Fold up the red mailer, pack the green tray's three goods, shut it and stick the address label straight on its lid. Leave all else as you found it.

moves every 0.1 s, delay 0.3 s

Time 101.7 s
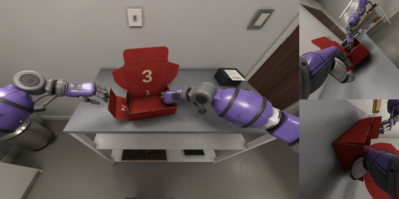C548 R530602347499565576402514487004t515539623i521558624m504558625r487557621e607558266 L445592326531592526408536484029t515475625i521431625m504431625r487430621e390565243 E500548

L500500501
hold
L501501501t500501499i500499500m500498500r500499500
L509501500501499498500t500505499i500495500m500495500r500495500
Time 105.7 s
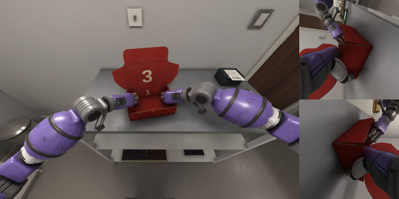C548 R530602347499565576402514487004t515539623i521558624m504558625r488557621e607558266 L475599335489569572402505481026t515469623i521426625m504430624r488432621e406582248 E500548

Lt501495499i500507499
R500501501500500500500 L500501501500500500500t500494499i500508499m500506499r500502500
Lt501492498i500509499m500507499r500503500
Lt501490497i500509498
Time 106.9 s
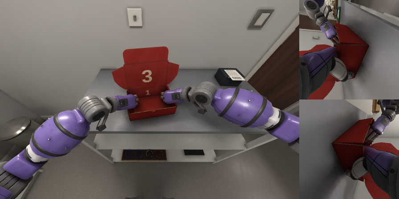C548 R530602347500566575402514487004t515539623i520558624m505558625r488557621e607558267 L475600335486568572402500481017t516464623i521430625m504433625r488437622e406582248 E500548

L499499500t502480491i499514496m500511496
Lt503478491i499515496
L500499500
Lt503477490i500516496m501512496r501504499
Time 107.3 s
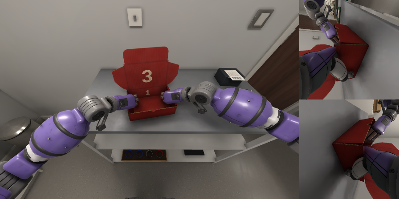C548 R530602347500566575402515487003t514540623i520558624m503558625r488557621e607558267 L475600335486568572402500481015t516463622i521431625m504434626r487438621e406582248 E500548

Lt503475489i500516495m501513495
Lt504474488i500517495
L500501500r500504499
L499504500t503480492i499512497m500511496r500503499
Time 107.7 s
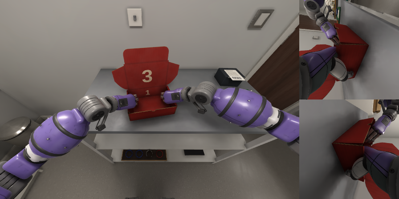C548 R530602347500566575402515487003t514540623i520558624m503558625r488557621e607558267 L475600335486568572402500481014t516463622i521432625m504435626r488438622e406582248 E500548

L499507500t502485495i499509498m500509497
L499510500501500500500t502489496i499507498m500508497
L499513500t502491497i500505498m500507497r500502499
L498516500t503493498i500503499m500506498r500501500
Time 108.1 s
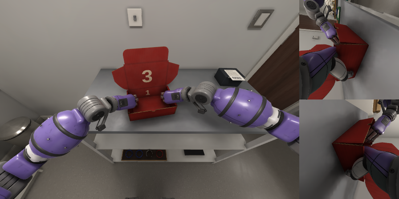C548 R530602347500566575402515487003t514540623i520558624m503558625r488557621e607558267 L475600335486568572402500481013t515462622i521433625m504436626r488438622e406582248 E500548

L498519500500500501500t501494498i500504499m500505499
Lm500504499
Lt502494499i500502500
Lt502495499r500501500
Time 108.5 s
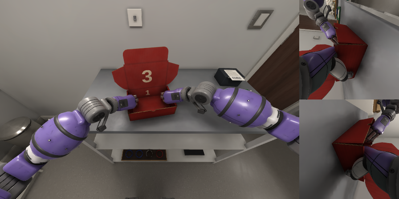C548 R530602347500566575402515487003t514540623i520558624m503558625r488557621e607558267 L475601336487568572402501481013t514464623i521435624m504437625r488439621e407582248 E500548

hold
Lt502494499i500501500
L497512501t503485495i500506498m500505498r500502499
L497507501t505472488i500513496m500509497r500504499
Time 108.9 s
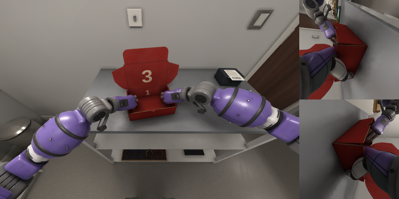C548 R530602347500566575402515487003t514540623i520558624m503558625r488557621e607559267 L475602335486570570402500480012t513465623i521437624m504439625r488440622e407582248 E500548

Rt506533482r499499500 L498501501t506466483i499516494m501511496r500505498
L499496501t506468483
Rr500498500 L500494501t505467483i499513495m501510496r501504499
L501494501m500511495
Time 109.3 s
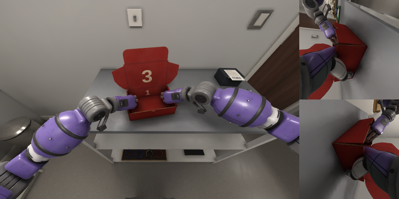C548 R530602347500566575402515487003t514540623i520558624m503558625r488557621e607558267 L475602335485570570402499479004t514462623i521442623m504442624r488442621e407582248 E500548

Rm502488495
Lt504467482r500505498
hold
hold
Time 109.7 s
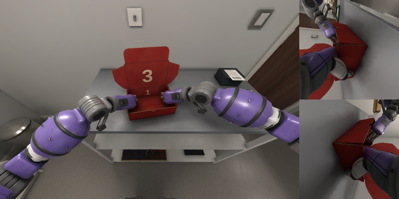C548 R530602347500566575402515487003t515540623i520558624m503558625r488557622e607558267 L475600335484569571402499480003t515461623i520443623m505442625r488442621e407582248 E500548

L500503500t503473487i500509496m500508496r500504499
L499507500t502478490i500506498m500507497r500503499
L499509499t501482493i500504499m500505498
L499511499t500485494i500502499
L499516499t500486495i500501499m500504498
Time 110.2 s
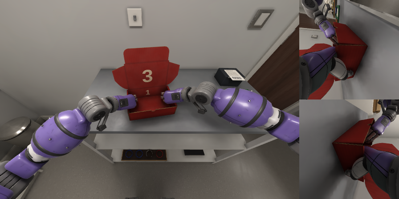C548 R530602347500566576402515487003t515539623i520558624m505558625r488557622e607558267 L475601335485568571402499480004t515462623i521443623m504443625r487442621e407582248 E500548

L498519499t502487496m500503499r500502499
Rt505533482m500489495r500497499 L497519499t502488496
Lt503488496i500500501
Lt503489496r501501500
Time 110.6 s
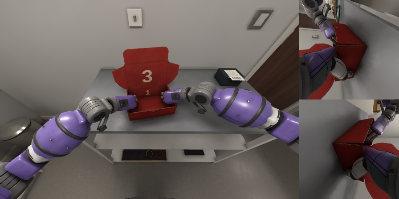C548 R530602347500565576402515487003t515539623i520558624m505558625r488557622e607559267 L475602336485569571402500480005t513463624i521442623m504443625r487442621e407582248 E500548

hold
Lt503490497m500502499
L498514500t505481493i500505498m501505498r500503499
L498510500t506469485i499512495m501509496r500504498
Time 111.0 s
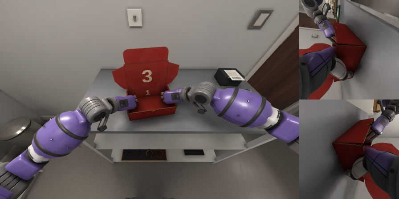C548 R530602347500566576402515487003t515539623i520558624m504558625r487557622e607559267 L475602336485569570402500479006t513463624i521442624m504442625r488442622e407582248 E500548

L498506500t507465481i499514493m501510495r500505498
L499502500t507465481i499514493m500511495
L499498500
L500494500
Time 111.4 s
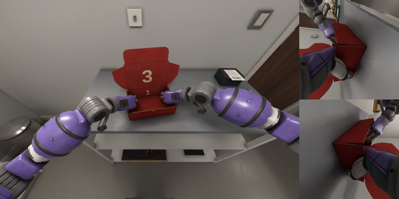C548 R530602347500566575402515487003t515539623i520558624m504558625r487557622e607558267 L475602335485570570402499479004t513462623i520443623m505443625r487442621e407582248 E500548

L500492500r501505498
Li500514494
hold
hold
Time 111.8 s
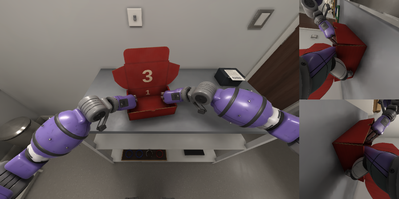C548 R530602347500566576402515487003t515540623i520558624m504558625r487557622e607558267 L475600335484569571402499480003t514462623i520444623m504443625r487442621e407582248 E500548

L500503500t503471486i499509496m501509496r500504499
L500508500t502476490i499506498m501507497r500503499
L499511499t501480492i499504498m501506497
L499513499t500487496i500501500m500504498r500502499
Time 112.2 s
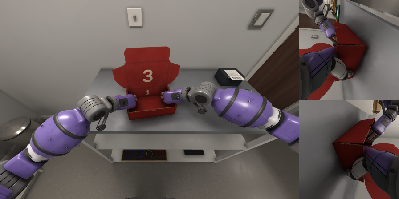C548 R530602347500566575402515487003t515540623i520558624m504558625r487557622e607558267 L475601335484568571402499480004t514462623i521444623m504443625r488442621e407582248 E500548

L499517499t500488496i499500500
L498521499t502487496i500501500
L498521499
Lm500503499
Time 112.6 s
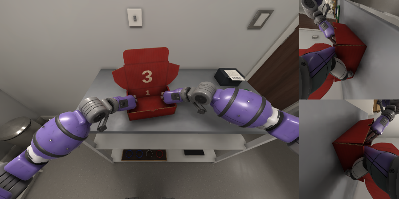C548 R530602347500566576402515487003t515540623i520558624m504558625r487557622e607559267 L475602336486568572402500480005t513463624i521443624m504443625r487443621e407582248 E500548

Lt504487496
Li499500500r500501500
Lt504488496
hold
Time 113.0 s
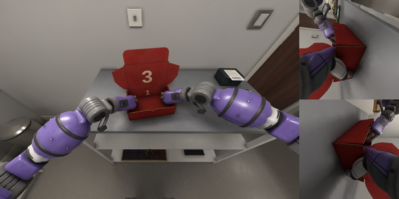C548 R530602347501566576402515488003t515539623i520558624m504558625r487557622e607559267 L475603336486570570402500480005t512464624i521443624m504443625r487443621e407582248 E500548

Li501500500
hold
hold
R502504500499499503500t503528485i500486494m500490495 L498515501504502504500
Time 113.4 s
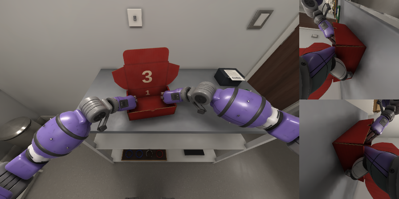C548 R530602347501566576402515488003t515539623i520558624m504558625r487557622e607559267 L475603336486570570402500480006t512464624i520443624m504443625r487443621e407582248 E500548

R502501500499497508500t501513495i500494498m500496498r500499500 L499512503503503508500t505481493i499504498m501505498r501502499
R502497500499497510500t500499500i500501500m500501500r500501500 L499508504503503509500t506473489i499509497m501507497r501504499
R502495500499496510500 L499506504503502508500
R501496501500497508500t500501499i500502500m500502500r500501500 L499505504503501506500t505474489i500509497m500508497
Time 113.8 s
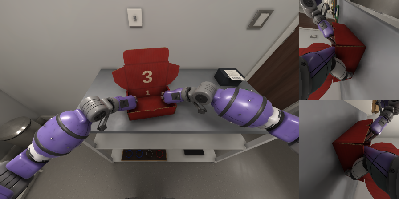C548 R530602347496567574402510486004t515538623i520558624m504557625r487557622e608558266 L475603336483570570402495481005t512463624i521443624m504443625r487443621e407582250 E500548

R500498501t500500499i500502500m500502500r500502500 Li500510496
Rt500498499i500504500m500504500r500504500 Lr500503499
R499500500t500489500i500511501m500509500r500510499
Rt500486501i501510501r500510500
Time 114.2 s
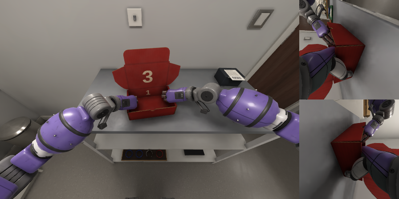C548 R530601347488567573401501483009t515536623i520560624m504560625r487559622e609557265 L475602336479568571402488483004t514462624i521442624m504443625r488444621e408581252 E500548

Rt500490501i501506501m500506500
Rt500497501i501500501
R500498500t500498500i500502500m500504500r500504500
R501484496496501499500t500498500i500502500
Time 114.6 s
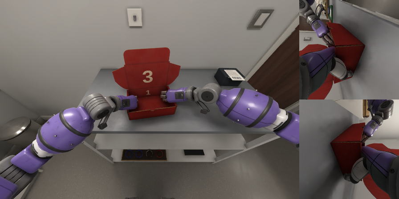C548 R530600347487567574401500483031t515524624i521570625m504568625r487569622e610557265 L475602336479568571402488483004t514462624i521442624m504443625r488444621e408581252 E500548

R501468492492502499500t500498500
R500460490491504500500
R499461491491506501500t500502500i500498500m500497500r500497500
R497463494492510505500t500504500i500499500m500499500
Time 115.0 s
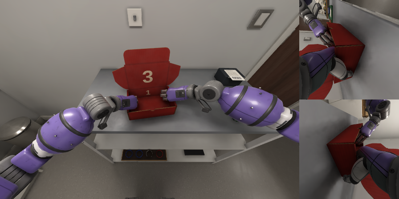C548 R530596345489569571401500484035t515522624i521572625m504572625r487572622e610556265 L475602336479568571402488483004t514462624i521442624m504443625r488444621e408581252 E500548

R495466497494513508500t501512498i500494499m500497499
R494470498495515510500t500501500i501500500m500499500
R493471499496516510500t500508498i500495499m500496499e500493503
R493472500496516510500t499495502i500501501m500500501 Lt503475488r501504499
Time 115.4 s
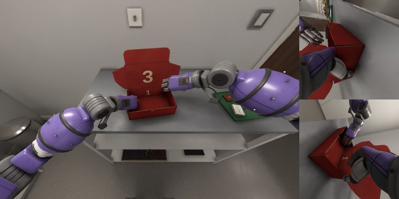C548 R530579341493577563400494496031t515524624i521571625m504571625r487570622e612549266 L475602336479568571402488483004t514462624i521442624m504443625r488444621e408581252 E500548

R493472500495516510500t500496501
R493471499495516510500
R493470499496516510500t500498500
R493473500496516510500
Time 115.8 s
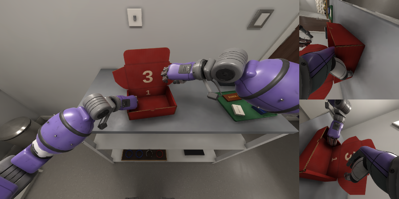C548 R527565340496581559405479523027t515526624i521569625m504569625r487570622e612546268 L475602336479568571402488483004t514462624i521442624m504443625r488444622e408581252 E500548

R492474502496516510500
R491474504496516510500
R490475507496516510500
R488478511495516510500
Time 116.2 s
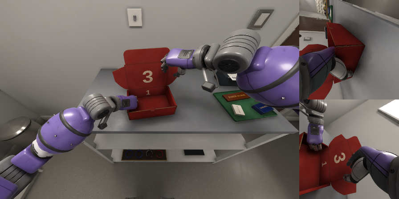C548 R524553340497584555417468546030t515525624i521569626m504569626r487570622e608546273 L475602336479568571402488483004t514462623i521442624m504443625r488444622e408581252 E500548

R487479514495516510500
R485480516496516510500
R485482518496516509500
R485483519496516509500
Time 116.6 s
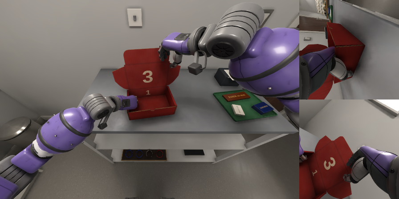C548 R520544343497587550434461564030t515525624i521569626m504569626r487570622e602545279 L475602336479568571402488483004t514462623i521442624m504443625r488444622e408581252 E500548

R485483519496516509500 Lt502475489r500504498
R485483519496516510500
R485486518497516510500e472488515
R487499515497514508500
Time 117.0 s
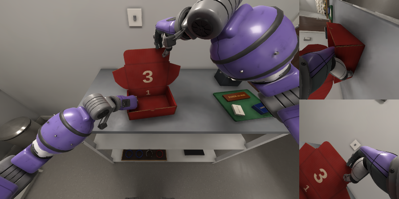C548 R513535351496590544460458581030t515525624i521569626m504569626r487570622e586541291 L475602336479568571402488483004t514462623i521442624m504443625r488445622e408581252 E500548

R491514511498510505500
R495525506499505503500
R499528501
R500520499
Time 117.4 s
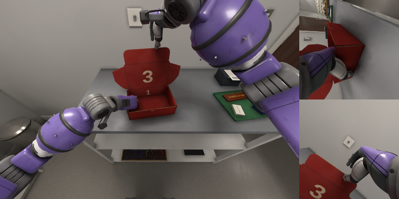C548 R507534357493591541482459589030t515525624i521569626m504569626r487570622e577540295 L475602336479568571402488483004t513462623i521442624m504443625r488445621e408581252 E500548

hold
hold
hold
hold
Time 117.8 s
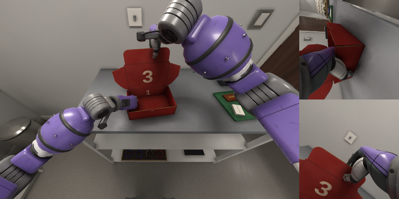C548 R507542357493591541484459590030t515525624i521569626m504569626r487570622e577545294 L475602336479568571402488483004t513462624i521442624m504443625r488445621e408581252 E500548

hold
hold
R500500501
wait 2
R499501501t500505500i500494500m500494500r500495500
R499502501
R500503498506501501500t500505500i500494500m500494500r500495500
R501503495514501503500t500504500i500494500m500494500r500495500
R501503494517500503500t500504500i500494500m500494500r500495500 Lt501475489i499510496m501508496
